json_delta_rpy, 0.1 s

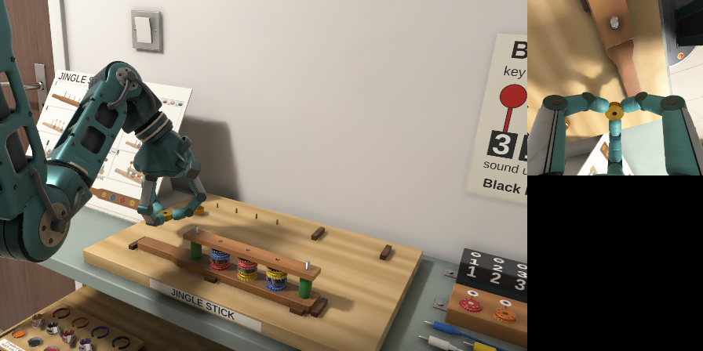R 419 42 69, 0 0 -100, -65 76 0, 20, tips 0 -19 135, 15 9 136, -17 10 136. Base. Camera -133 -460 414, 82 46 -33, 50 -86 5

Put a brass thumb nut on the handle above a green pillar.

{"arm": {"position": {"x": -5.9, "y": -17.0, "z": 8.0}, "grip": 0.03, "index": {"index_x": -1.0, "index_y": -0.5, "index_z": -0.5}}}
